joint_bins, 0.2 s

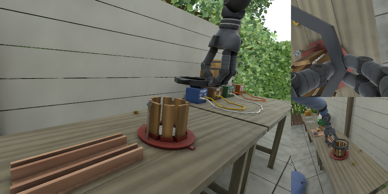R joints 35 132 -41 138 -63 12 -11, 333 -662 253, 12 -14 -98, -62 77 -19, 9, tips 0 -17 176, 15 14 177, -15 14 177. Torso joints 642. Base. Camera 409 -43 297, 27 -94 -20, -96 -29 6

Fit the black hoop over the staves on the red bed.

106 114 158 126 119 128 152 0 128 128 128 128 128 128 128 128 128 128 128 128 128
